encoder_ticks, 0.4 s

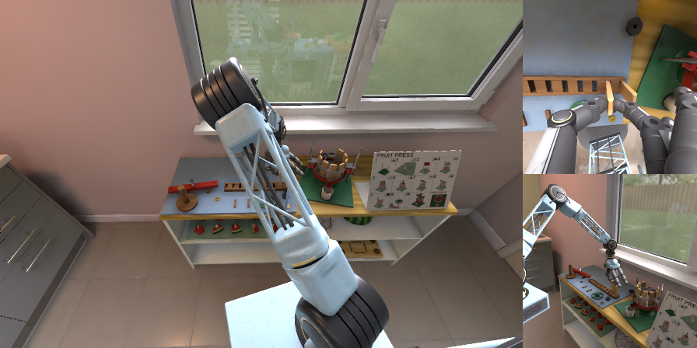R joints -23 49 -41 102 31 43 74, 717 -123 137, -4 -16 -99, -26 -95 16, 4, tips 0 -15 175, 30 111 167, 0 12 177, -30 107 171. Torso joints 506. Camera 17 181 918, 66 -19 -72, -28 -96 0
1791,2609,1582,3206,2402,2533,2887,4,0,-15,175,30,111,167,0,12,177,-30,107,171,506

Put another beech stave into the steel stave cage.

1793,2594,1534,3132,2396,2640,2983,0,0,-3,170,30,98,175,0,-8,168,-30,108,170,506
